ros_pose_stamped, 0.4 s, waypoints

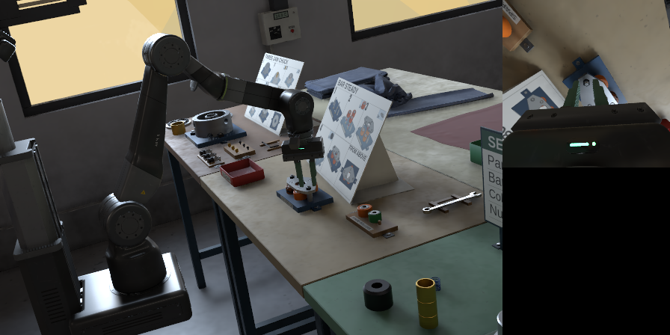R 569 24 74, 0 0 -100, -91 42 0, 24. Base. Camera 116 -1507 697, 18 93 -33, 95 -25 -17
pose: {position: {x: 0.5689, y: 0.0242, z: 0.0745}, orientation: {x: 0.538, y: -0.843, z: 0.000, w: 0.001}}
gripper: {position: 0.0243}
base: {forward: 0.0000, left: 0.0000, turn_left: 0.000}

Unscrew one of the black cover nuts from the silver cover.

pose: {position: {x: 0.5684, y: 0.0245, z: 0.0654}, orientation: {x: 0.541, y: -0.841, z: 0.000, w: 0.001}}
base: {forward: 0.0000, left: 0.0001, turn_left: 0.000}
